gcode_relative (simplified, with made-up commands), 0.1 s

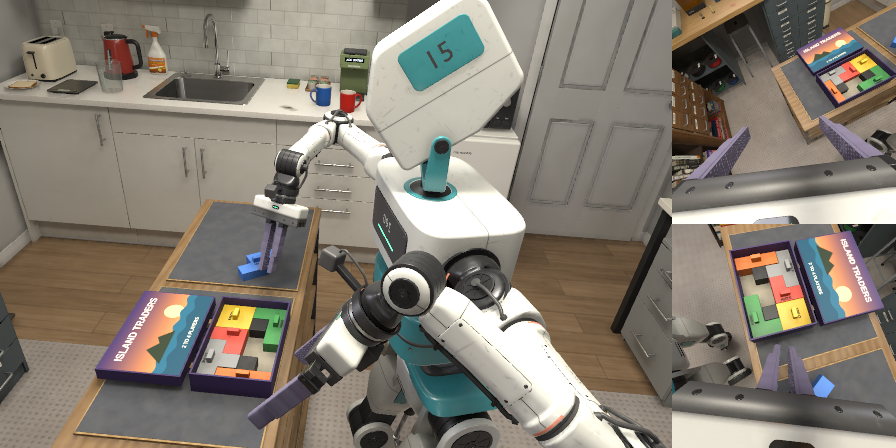R 367 -210 124, 25 31 -92, 77 -63 0, 14. L 386 313 301, 54 -24 -81, -55 -83 -13, 128. Base. Camera 441 796 854, -20 -83 -51, -98 20 5

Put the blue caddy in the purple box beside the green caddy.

T1 G91 G1 X1.5 Y-18.3 Z-0.1 A0.3 B0.0 C-3.9 S14.2
